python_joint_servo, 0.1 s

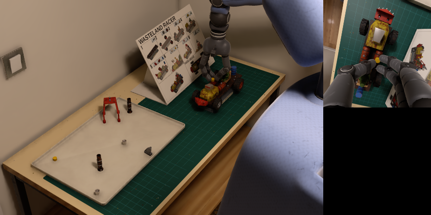R joints 102 51 -120 79 -70 13 87, 847 -525 114, 0 4 -100, 86 51 2, 4, tips 0 -14 177, 15 15 179, -15 9 177. Torso joints 782. Base. Camera -299 648 1151, 63 -50 -59, -62 -78 -1
arm.servo_j([1.788, 0.886, -2.094, 1.379, -1.226, 0.230, 1.525])
arm.gripper.move(0.004)
arm.move_thumb(0.000, -0.014, 0.177)
arm.move_index(0.015, 0.015, 0.179)
arm.move_middle(-0.015, 0.009, 0.177)
torso.move(0.782)
base.move(0.000, 0.000, 0.000)

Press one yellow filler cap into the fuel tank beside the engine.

arm.servo_j([1.788, 0.885, -2.094, 1.378, -1.227, 0.231, 1.523])
arm.gripper.move(0.000)
arm.move_thumb(0.000, -0.013, 0.177)
arm.move_index(0.015, 0.012, 0.178)
arm.move_middle(-0.015, 0.010, 0.177)
